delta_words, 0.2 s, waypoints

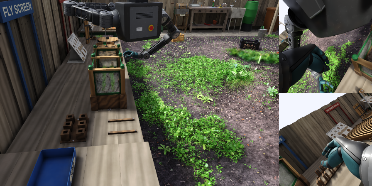R -135 607 1933, -75 14 -65, -66 -22 72, 18, tips 15 30 124, 24 63 125, 6 63 125, -10 40 66. L -147 354 1806, 0 100 0, -95 0 30, 4, tips 15 -37 125, 24 -56 125, 6 -57 125, -10 -41 66. Base. Camera 1481, 1 47 88, 100 -2 0

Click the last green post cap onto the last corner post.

R away 1 tipaway 0t500499500i500500500m500500500r500500500 L away 1 open 1t500500500i500500500m500500500r500500500 B468515550
